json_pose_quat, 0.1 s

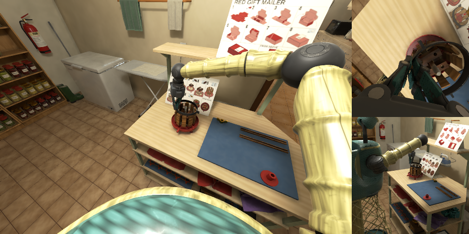R 724 244 204, -4 8 -100, 51 -86 -9, 7. Base. Camera 128 28 712, 68 24 -70, 34 -94 0
{"arm": {"position": [0.724, 0.244, 0.204], "rotation": [0.042, -0.963, -0.264, 0.011], "gripper": 0.007}, "base": [0.000, 0.000, 0.000]}

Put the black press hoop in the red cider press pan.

{"arm": {"position": [0.724, 0.244, 0.199], "rotation": [0.040, -0.964, -0.264, 0.010], "gripper": 0.000}}
